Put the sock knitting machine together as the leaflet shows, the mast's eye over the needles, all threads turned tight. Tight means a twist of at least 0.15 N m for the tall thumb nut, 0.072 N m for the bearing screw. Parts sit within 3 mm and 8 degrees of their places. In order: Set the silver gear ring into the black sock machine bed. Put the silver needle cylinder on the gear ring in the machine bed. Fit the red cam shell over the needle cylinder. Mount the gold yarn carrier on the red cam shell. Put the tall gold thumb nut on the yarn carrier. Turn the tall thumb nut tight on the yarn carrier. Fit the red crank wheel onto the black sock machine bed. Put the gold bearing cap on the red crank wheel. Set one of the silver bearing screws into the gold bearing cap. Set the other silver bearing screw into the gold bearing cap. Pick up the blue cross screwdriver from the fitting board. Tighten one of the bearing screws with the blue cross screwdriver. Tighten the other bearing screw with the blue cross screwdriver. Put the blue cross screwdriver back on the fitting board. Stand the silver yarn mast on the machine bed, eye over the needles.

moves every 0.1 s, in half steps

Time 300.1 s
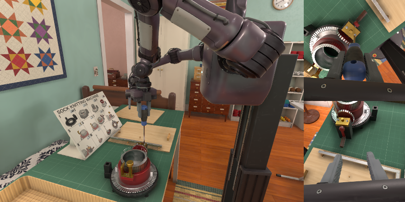C518 R474585465504564424400500494044e543510523 L492575412500600499583501555033e500467348

L501502496502386501500
L501502496502384501500
L503500497501384498500e488526487
L503500497501384498500
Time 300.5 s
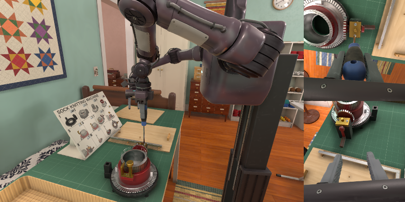C518 R474586465504564424400500494044e543510523 L492575412501600500510500600033e497474345

L503502497500384500500e494514493
L503502497500384500500
L503500499500384500500e493520495
L503502497500384500500
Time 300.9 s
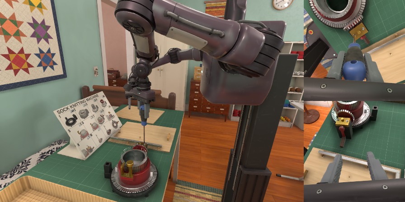C518 R474586465504564424400500494044e543510523 L492575412500600501428500570033e495479343

L503502497500384500500e496512494
L503502499502384501500e501498498
L503500499503384499500e501500503
L503502497501384498500e501496503
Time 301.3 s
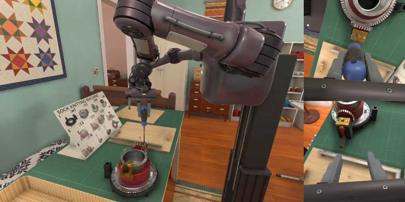C518 R474586465504564424400500494044e543510523 L492575412500600502401500488033e495481341

L503508497501384498500
L503514499500402500500e495516502
L501510496500484500500e500500504
L501504496499570502500e505480504
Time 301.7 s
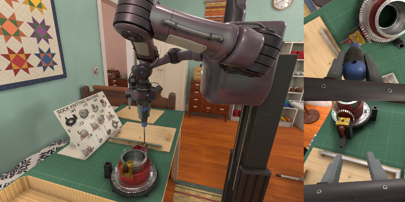C518 R474586465504564424400500494044e543510523 L492576412500600501422501437033e494482342

L501504496499608502500
L501504496499616502500e509470510
L501504496499616502500
L501504496499618502500
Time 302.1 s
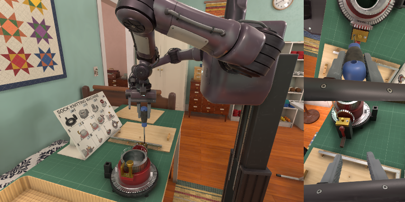C518 R474585465504564424400500494044e543510523 L492576412500600502402500518033e496477343

L501504496499616502500
L501502496499616502500
L501502496499616502500
L501502496499616502500
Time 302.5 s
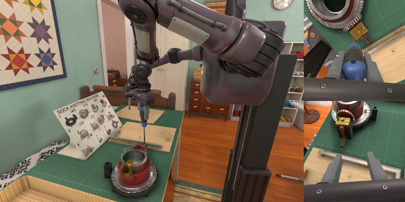C518 R474586465504564424400500494044e543510523 L492576412501600501452499588033e498472345

L501502496499616502500e518466524
L501502496499616504500
L501502496499616504500
L501502498499616502500e522466530
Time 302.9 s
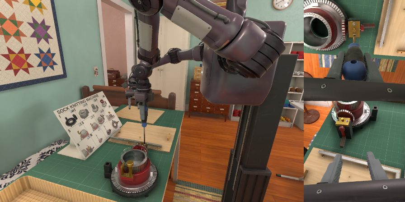C518 R474586465504564424400500494044e543510523 L492576412501600501528499596033e501465349

L499502497497616501500
L501502498499616504500
L501502496499616504500
L501502496499616502500e529470529
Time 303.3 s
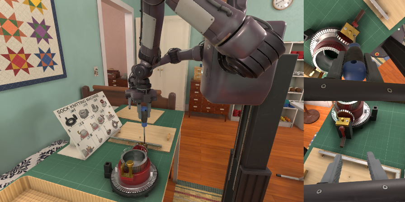C518 R474586465504564424400500494044e543510523 L492576412500600500596500528033e506459355

L500502496499614502500
L501502498499614504500e517484517
L501502498499616504500e505494509
L501502498499616502500e506492507
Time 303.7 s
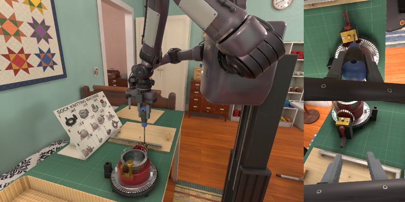C518 R474585465504564424400500494044e543510523 L492576412499600500582500443033e510455358

L500496496499616502500
L501490496501608503500
L501490496499566502500
hold
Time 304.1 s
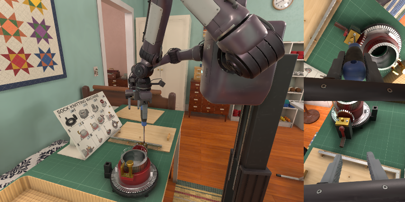C518 R474586465504564424400500494044e543510523 L492575412499600501526501403033e514451361

L503500499
hold
hold
L501504498500450500500e476520480
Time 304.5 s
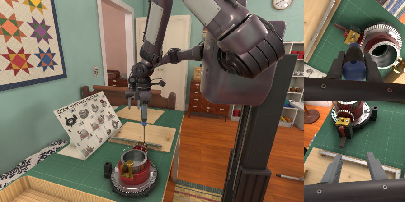C518 R474586465504564424400500494044e543510523 L492575412499600500522500402033e514451361

L503506497500402500500
L501506496500386500500
L501502496502384501500
L503502499502384501500
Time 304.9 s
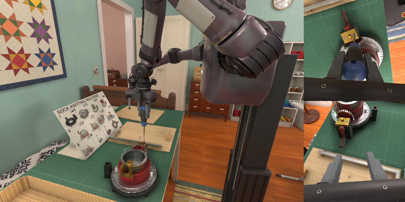C518 R474586465504564424400500494044e543510523 L492575412499600500586501450033e507458354

L503502497500386500500
L503500497501386498500
L501500496502384501500
L501502496502384501500
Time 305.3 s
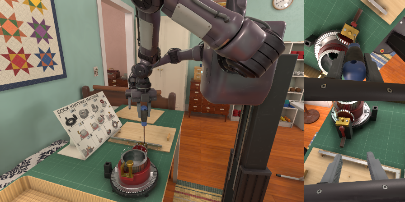C518 R474586465504564424400500494044e543510523 L492575412500600500594500535033e501465349

L501502496500384500500e486526486
L503502497500384500500
L503500499500384500500
L503500499500386500500e487526489
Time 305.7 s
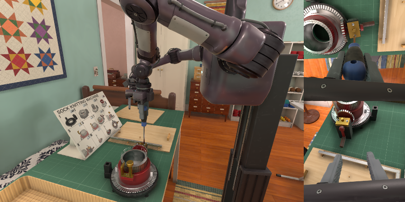C518 R474586465504564424400500494044e543510523 L492575412500600500531500595033e498472345

L503502497502384501500
L503502497502384501500e495514491
L503502497501384498500
L503500499501384498500e493518495
